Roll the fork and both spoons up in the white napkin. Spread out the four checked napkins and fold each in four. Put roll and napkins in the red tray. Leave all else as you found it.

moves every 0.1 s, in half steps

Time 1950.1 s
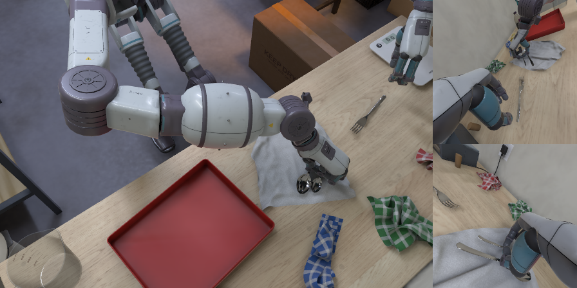C561 R568735357500600500587500451000t524549632i528565635m509555581e432662365 L622706426501600499516500599034t521469653i529415655m506415655e614679560

Rm500501497
hold
hold
hold
R500490502498498498500t500502499i500499499m500500501
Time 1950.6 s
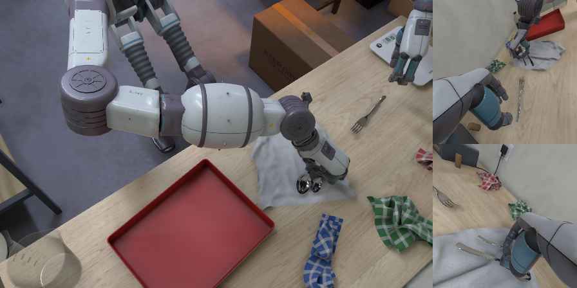C561 R568735357500600500587500451000t524549632i528565635m509555579e432662365 L622706426501600499516500599034t521469653i529415655m506415655e614679560

R496480502498498496500t500497500i499504500m500499506
R492478503496496496500t500492501i499510501m500500507
R487484507497496494500t500491502i499511501m500498508
R481490514497492490500t500493501m500497506
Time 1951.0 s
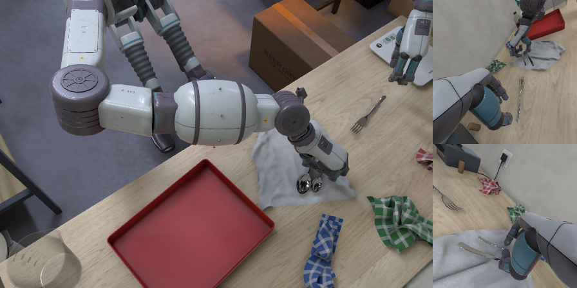C561 R567731358505600497588495454003t524541634i527575635m509554588e428661365 L622706426501600499516500599034t521469653i529415655m506415655e614679560

R472494517495490487500m500500507
R468500517495488489500e448506493
R472500517495490489500e458502496
R485500511499494494500e472502497
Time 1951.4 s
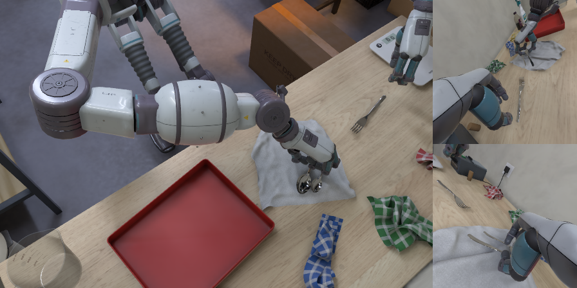C561 R561730362513599494591486461006t524539634i527577635m509554593e418662363 L622706426501600499516500599034t521469653i529415655m506415655e614678560

hold
R500504500
R502498500500500500500
hold
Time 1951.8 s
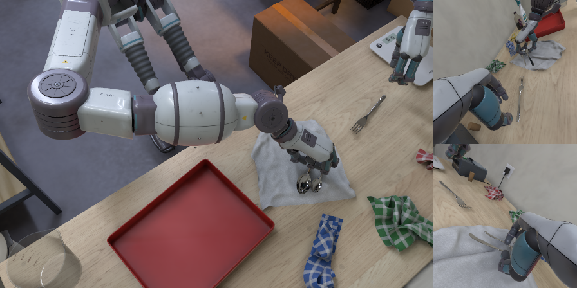C561 R561731362513599494591486461006t524539634i527577635m509554593e417662363 L622706426501600499516500599034t521469653i529415655m506415655e614679560

hold
hold
R500504500
R500508500
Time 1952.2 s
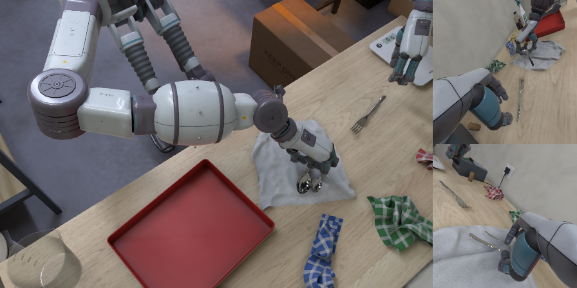C561 R561731362513599494591486461006t524539634i527577635m509554593e417662363 L622706426501600499516500599034t521469653i529415655m506415655e614679560

R500510500
R500512498
R500512500
R500512500
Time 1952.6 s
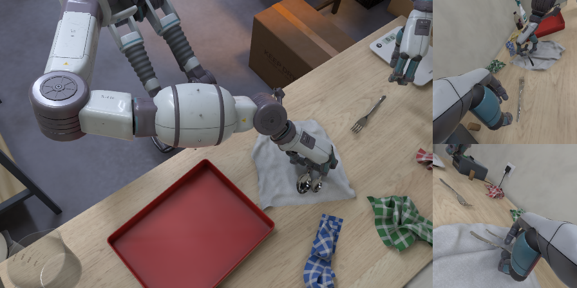C561 R561734362513599494591486461006t524539634i527577635m509554593e417664363 L622706426501600500516500599034t521469653i529415655m506415655e614679560

R500510500
R500512500
R500512500
R500510500
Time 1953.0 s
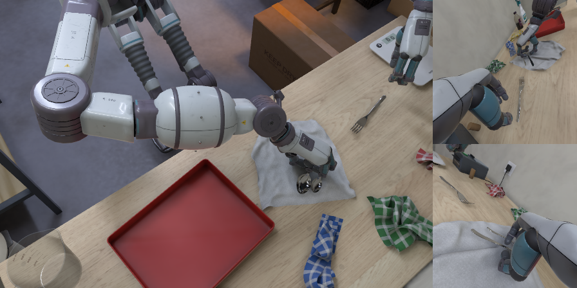C561 R561736362513599494591486461006t524539634i527577635m509554593e417665363 L622706426501600499516500599034t521469653i529415655m506415655e614679560

hold
R500502500
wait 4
Rt500505500i500496500
Rt500507500i500495500
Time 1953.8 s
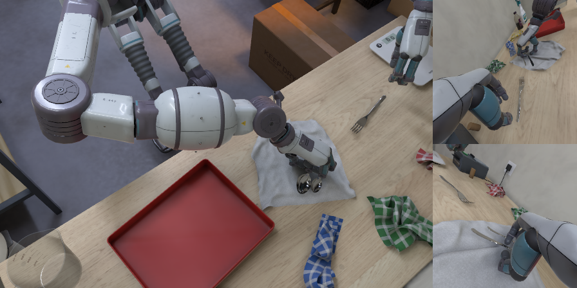C561 R561736362513599494591486461005t524540634i527576636m509554593e417666363 L622706426501600499516500599034t521469653i529415655m506415655e614679560

Ri500495500
Rt500504500i501495500
Rt500503500i501495500
Rt500503500i501495500
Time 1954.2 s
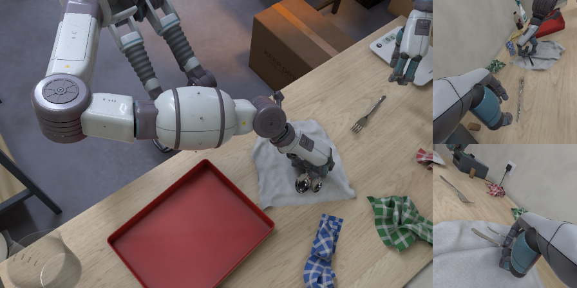C561 R561736362513599494591486461000t524546634i527570636m509554593e417666363 L622706426501600499516500599034t521469653i529415655m506415655e614679560

Rt500500499i500498499
Rt500504498i500495498m500500497
Rt501507496i501493496m500499496
Rm500499496
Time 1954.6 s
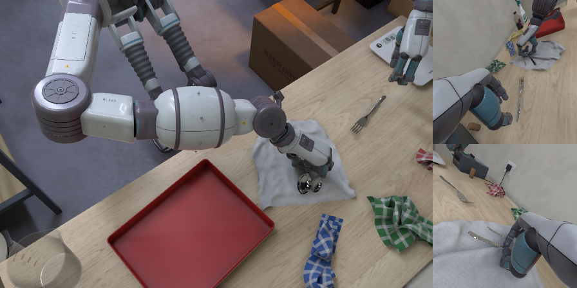C561 R561736362513599494591486461000t524547633i527568635m509554591e417666363 L622706426501600499516500599034t521469653i529415655m506415655e614679560

Rt501505498i501495498m500500496
Rt501503499i501498499m500500496
Rm500500496
Rm500501497
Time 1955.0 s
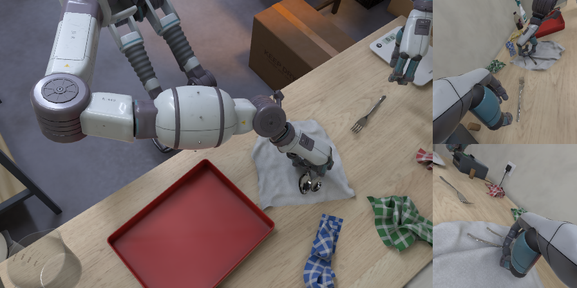C561 R561736362513599494591486461000t524548633i528566634m509554586e417666363 L622706426501600499516500599034t521469653i529415655m506415655e614679560

hold
hold
hold
hold
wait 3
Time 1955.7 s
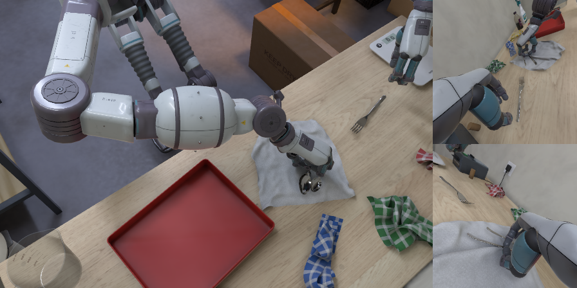C561 R561736362513599494591486461000t524548632i528567634m509555584e417666363 L622706426501600499516500599034t521469653i529415655m506415655e614679560

hold
R500500500
R500494500
R500486500
R500480500i500498499m500500501
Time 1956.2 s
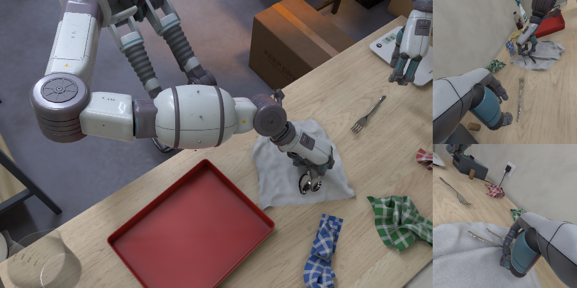C561 R561734362513599494591486461000t524549633i528567635m509555584e417665363 L622706426501600500516500599034t521469653i529415655m506415655e614679560

R500476500e500484502
R500478500e500484502
R500480500e500486502
R500486500
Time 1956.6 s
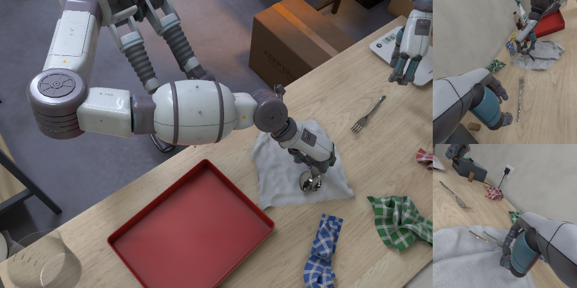C561 R561730362513599494591486461000t524549632i528567635m509555585e417662363 L622706426501600499516500599034t521469653i529415655m506415655e614679560

hold
hold
hold
hold
R496490498
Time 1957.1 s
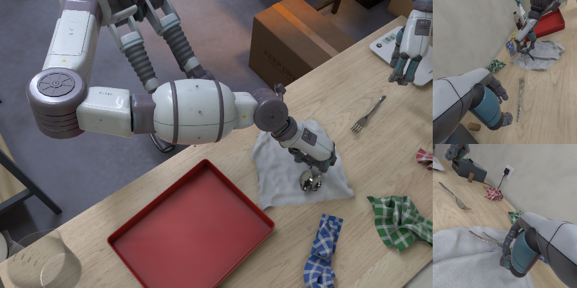C561 R561729362513599494591486461000t524549632i528567635m509555585e416662363 L622706426501600500516500599034t521469653i529415655m506415655e614678560

R492478495500502500500
R487470489500504500500
R483470484500504500500
R480474482500504502500
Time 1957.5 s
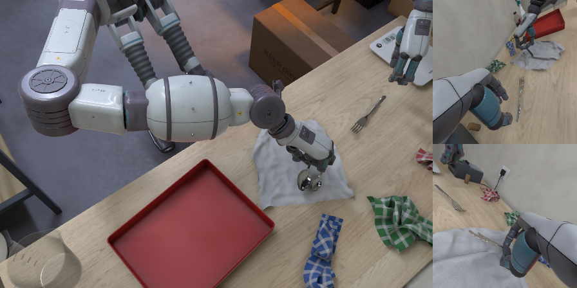C561 R558723359513599494590486459000t524549632i528567635m509555585e414660363 L622706426501600499516500599034t521469653i529415655m506415655e614678560

R478482480502506502500e480484502 Le500500502
R472488477502508500500e474488502
R465490471500508500500e468494501
R455488464500510502500e460498500
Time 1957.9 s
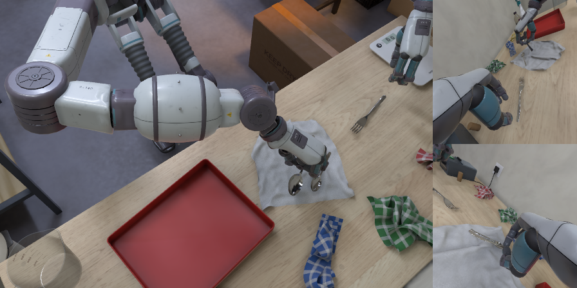C561 R551721354512599494588486454000t524549632i528567635m509555585e408658364 L622706426501600499516500599034t521469653i529415655m506415655e614678561

R447492461500510502500e454498502 Le500502500
R442492456500512500500e447498503
R440496454500512502500e447504503
R438492450500514502500e449500505
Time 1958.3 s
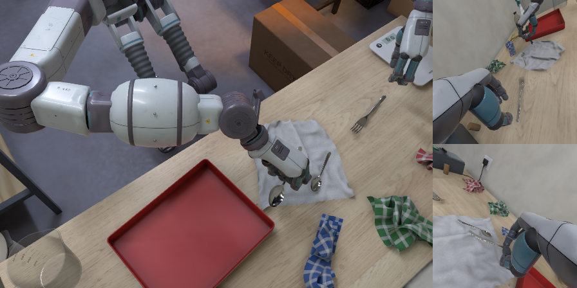C561 R539719345511599493584487447000t524549632i528567635m509555585e397658364 L622706426501600499516500599034t521469653i529415655m506415655e614679560

R436496452500514502500e445498507
R434496452500514502500e447504507
R438492452500512500500e447500509
R440500452502512502500e455504508
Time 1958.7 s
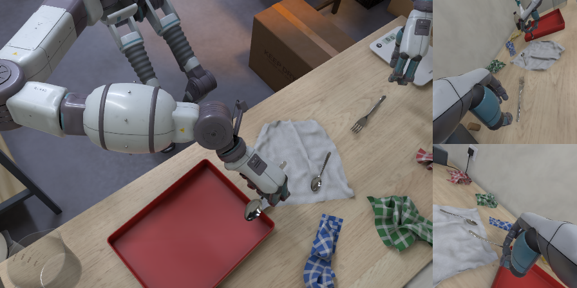C561 R525718335510599492578487439000t524549632i528567635m509555585e386658366 L622706426501600499516500599034t521469653i529415655m506415655e614679560

R442500452502512502500e459504508
R440502454500514502500e455506510
R438504452500514502500e455510510
R436500450500514502500e459508510
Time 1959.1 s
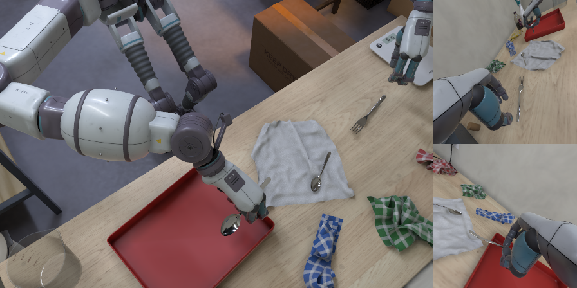C561 R513719325508599492572489431000t524549632i528567635m509555585e377660368 L622706426501600499516500599034t521469653i529415655m506415655e614679560

R437502448500514500500e459502512
R437508448500514500500
R438506450500514502500
R446508455502512502500
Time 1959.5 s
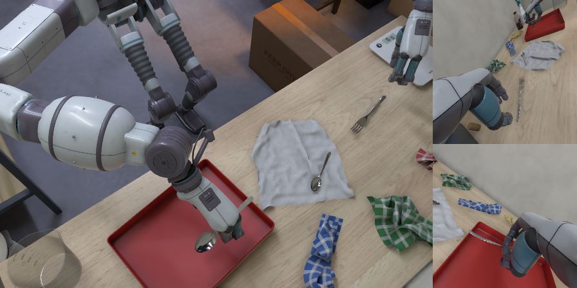C561 R499720314507599492565489425000t524549632i528567635m509555585e368662370 L622706426501600499516500599034t521469653i529415655m506415655e614679560

R451510461500510502500
R461512468500508502500e477506508
R468512477e483502506
R479520484e485508505
